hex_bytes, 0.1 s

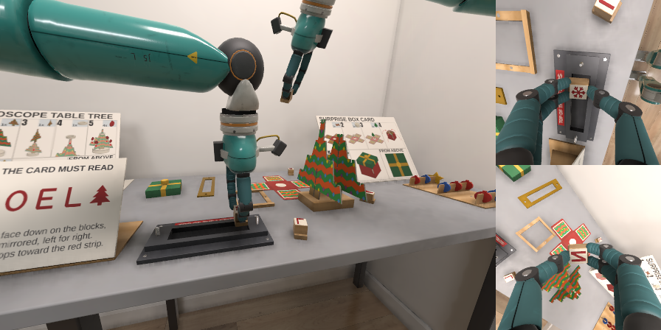R 106 -103 462, -15 80 58, 44 -47 76, 21, tips 0 -19 145, 12 19 146, -12 19 146. L -14 148 295, 0 99 17, 22 17 -96, 21, tips 0 20 145, 12 -19 146, -12 -19 146. Base. Camera 205, 0 21 98, 100 0 0

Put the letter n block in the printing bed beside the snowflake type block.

800800800800800800F228008008008008008008008008007FF80581D800800800F28800800800800800800800800800800800800
